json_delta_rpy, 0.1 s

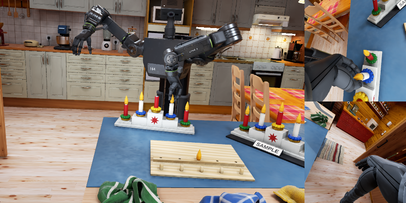R 494 -283 336, 0 0 -100, 100 0 0, 81, tips 13 -10 103, 18 89 104, 3 90 105, -11 90 102, -24 88 86. L 411 180 157, 34 -14 -93, 86 -36 37, 15, tips 13 -24 105, 20 -53 105, 5 -51 104, -8 -35 47, -18 -35 43. Base. Camera 1595 601 480, -88 -39 -26, -42 90 7

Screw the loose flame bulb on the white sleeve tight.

{"left": {"position": {"x": 0.1, "y": -0.6, "z": 0.1}, "rotation": {"roll": 0.1, "pitch": -0.1, "yaw": 7.7}, "grip": 0.23, "thumb": {"thumb_x": -0.2, "thumb_y": 1.6, "thumb_z": -0.2}, "index": {"index_x": 0.2, "index_y": -2.2, "index_z": 0.1}}}
